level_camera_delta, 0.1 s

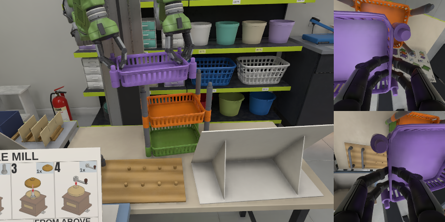R -170 219 691, 28 95 -15, 94 -24 22, 0, tips 18 -5 145, 18 7 146, -18 9 146, -18 -3 145. L 45 219 743, 14 97 -18, 97 -9 23, 0, tips 18 4 146, 18 -8 146, -18 -7 146, -18 5 145. Base. Camera 613, -1 50 87, 100 3 0

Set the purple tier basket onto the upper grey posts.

R509508540501505500500t501526482i501459468m501459470r501536474 L511508531500504499500t500469478i500538474m500539472r500463473 B500500500
